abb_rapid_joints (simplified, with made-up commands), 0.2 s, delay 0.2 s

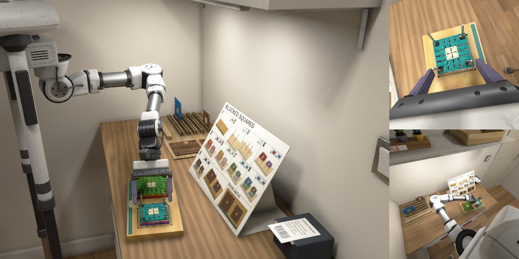R joints 2 90 105 121 106 42 -14, 382 -474 55, -24 -53 -81, -92 40 0, 97. Torso joints 648. Base. Camera -34 -1385 702, 49 78 -38, 85 -53 0
MoveAbsJ [1.6,90.3,104.9,121.1,105.9,42.1,-14.4], v10, fine, tool0;
g_MoveTo 96.9;
Set_torso [647.5];
Set_base [0.0,0.0,0.0];

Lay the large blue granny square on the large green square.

MoveAbsJ [-0.2,91.7,103.6,122.7,103.9,42.5,-13.5], v80, fine, tool0;
g_MoveTo 95.9;
Set_base [0.1,0.0,0.0];
